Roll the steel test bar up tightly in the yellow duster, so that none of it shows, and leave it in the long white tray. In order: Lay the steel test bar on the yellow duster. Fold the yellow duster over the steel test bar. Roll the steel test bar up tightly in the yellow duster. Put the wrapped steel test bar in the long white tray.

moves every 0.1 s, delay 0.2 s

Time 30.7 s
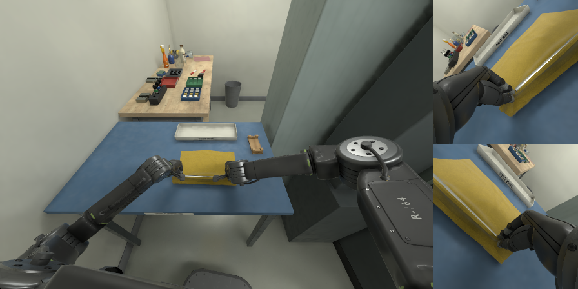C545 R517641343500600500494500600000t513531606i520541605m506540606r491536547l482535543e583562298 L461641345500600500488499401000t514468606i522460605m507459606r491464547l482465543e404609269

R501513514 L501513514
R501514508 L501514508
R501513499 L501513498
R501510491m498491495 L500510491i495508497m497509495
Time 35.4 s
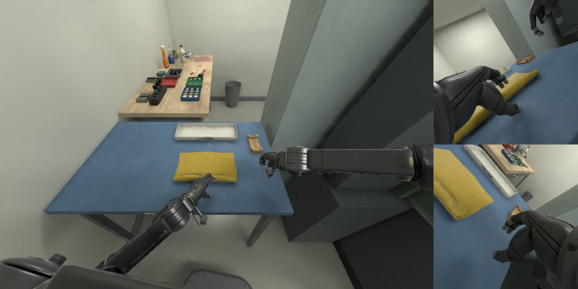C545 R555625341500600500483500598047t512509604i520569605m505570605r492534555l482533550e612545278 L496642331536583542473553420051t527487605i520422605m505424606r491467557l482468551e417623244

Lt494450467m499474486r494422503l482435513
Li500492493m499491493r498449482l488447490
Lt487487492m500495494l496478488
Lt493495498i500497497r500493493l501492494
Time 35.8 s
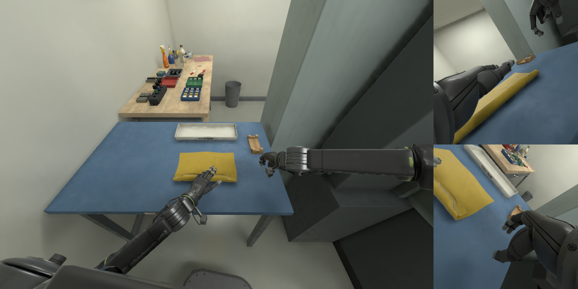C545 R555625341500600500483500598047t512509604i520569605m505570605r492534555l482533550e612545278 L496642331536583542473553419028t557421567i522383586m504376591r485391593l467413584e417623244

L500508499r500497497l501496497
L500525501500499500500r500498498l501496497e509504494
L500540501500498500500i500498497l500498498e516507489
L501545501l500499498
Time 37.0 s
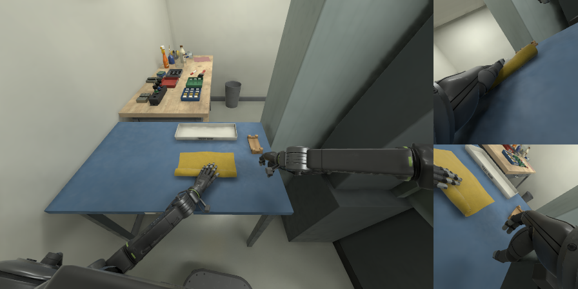C545 R555625342500600500482500598047t512509604i520569605m505570605r492534555l482533550e612545278 L497658348535583544474554420024t547413563i522381584m504371585r485379582l468395569e425626253

L501501548l498502502
L500501538l499500499
L500498525l500499498
R499499499 L499492514
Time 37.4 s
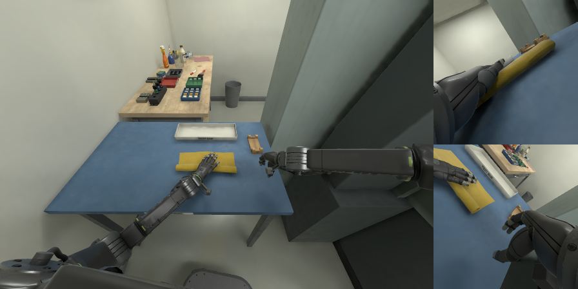C545 R555625341500600500482500598047t512509604i520569605m505570605r492534555l482533550e612545278 L498658365534583543474553419024t547413563i522381584m504371585r485379582l465398573e428624269

L499486502l501498498
L499480487e487497495
L499481473l500498497e484500484
L499488463e486504476
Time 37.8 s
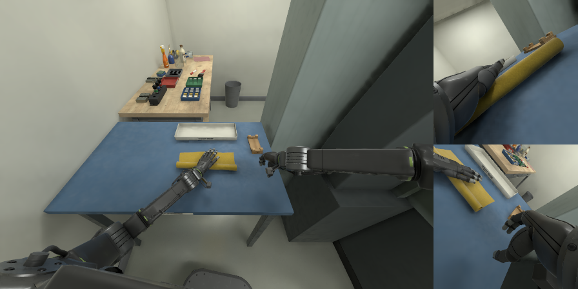C545 R555625341500600500482500598047t512509604i520569605m505570605r492534555l482533550e612545277 L498656369534583543474552419024t547413563i522381584m504371585r485379582l466398573e429621274

L499497460l500499498e490506470
L499502460l500499499e493507468
L499508466l500498498e497507470
L499518478l500499499e503507477
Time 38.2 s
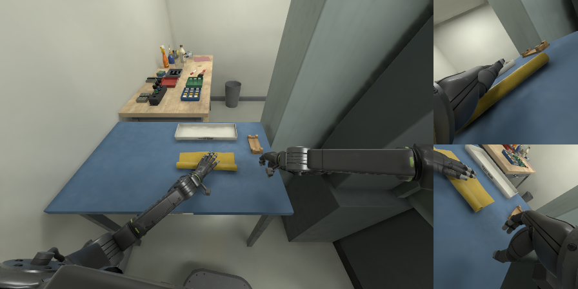C545 R555625341500600500482500598047t512509604i520569605m505570605r492534555l482533550e612545278 L498652358535583543474553419024t547413563i522381584m504371585r485379582l467398573e424622267

L499522496l500499498e509505493
L500517520e511501515
L501508538e512496533
L501505548e513492543
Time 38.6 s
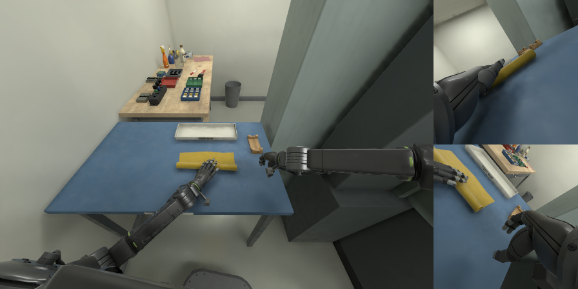C545 R555625341500600500482500598047t512509604i520569605m505570605r492534555l482533550e612545278 L497657352535583543474553419024t547413563i522381584m504371585r485379582l467396571e424625259

L501504553l498501501e514488547
L501503553l498502502e516485548
L501502553e518483547
L501502553l499502502e521481547
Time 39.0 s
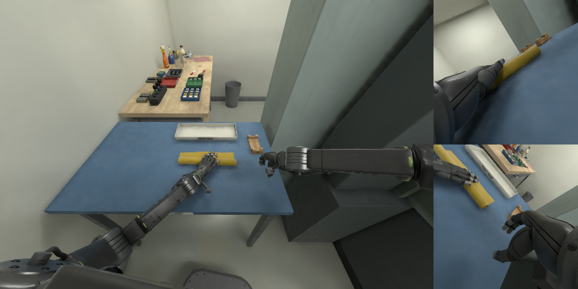C545 R555625341500600500482500598047t512509604i520569605m505570605r492534555l482533550e612545278 L498658367535583544474554420024t547413563i522381583m504371585r485379582l467394569e428623271

L501501548l499501499e521481543
L500503538e519483534
L499503526l500498498e514488522
Le509494512
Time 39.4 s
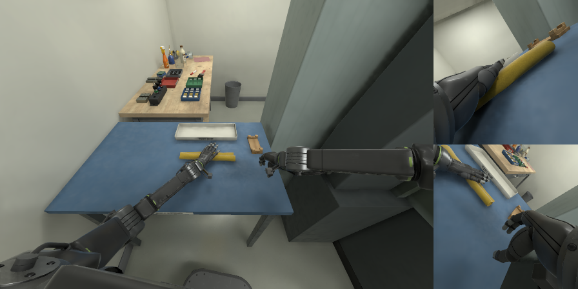C544 R555625341500600500482500598047t512509604i520569605m505570605r492534555l482533550e612546278 L499657382534583544474553420024t547413563i522381583m504371585r485379582l466398574e434617286

L498505506l500498497
hold
Ll500499498
hold
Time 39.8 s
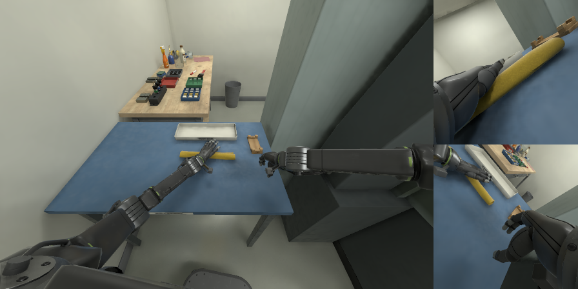C545 R555625341500600500482500598047t512509604i520569605m505570605r492534555l482533550e612545278 L499657389534584543473552419024t547413563i522381583m504371585r485379582l466397572e437614292

L498504501l500498498
L498498501
L498491501
L498484491l500499498
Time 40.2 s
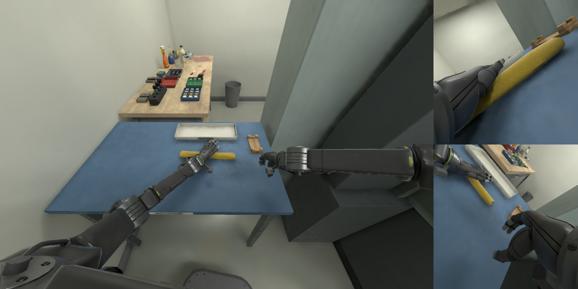C545 R555625341500600500482500598047t512509604i520569605m505570605r492534555l482533550e612545278 L499657389534584543473552419024t547413563i522381583m504371585r485379582l466397572e437613292

L497479478
L498484464501501499500
L498492456501503499500l500499499
L499500452500504499500e477509472
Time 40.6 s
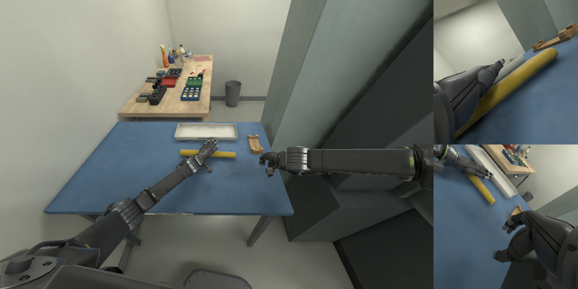C545 R555625341500600500482500598047t512509604i520569605m505570605r492534555l482533550e612545277 L499653386535583543474552419024t547413563i522381583m504371585r485379582l466397572e433614289

L500505453500505499500
L500514465i501498497l500499498
L500522481
L501520507
